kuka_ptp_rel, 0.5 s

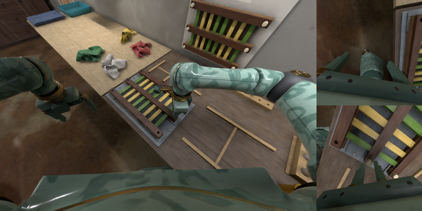R joints 81 31 -85 119 112 -115 36, 390 -89 94, 1 0 -100, 100 0 1, 27. L joints 67 74 -62 129 118 -114 113, 376 323 128, 0 0 -100, 39 -92 0, 110. Torso joints 296. Base. Camera 152 -2 518, 54 -2 -84, -3 -100 0

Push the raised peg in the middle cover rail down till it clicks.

R: GRIP(7.4)
